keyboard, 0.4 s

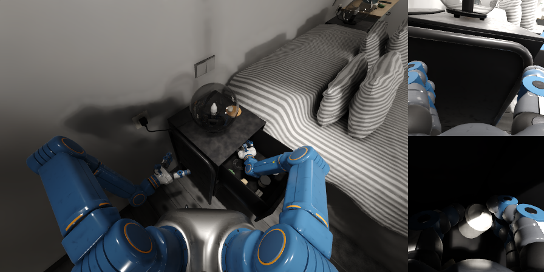R 263 834 541, -1 35 94, 95 -29 12, 27, tips 0 -25 115, 15 22 116, -16 27 118. L -131 681 333, 72 7 69, 69 -19 -70, 115, tips 0 72 116, 15 -71 117, -15 -71 117. Camera 873, 0 80 60, 100 0 0

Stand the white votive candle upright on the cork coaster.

R> d3 r22 s15 k1 q1 x15
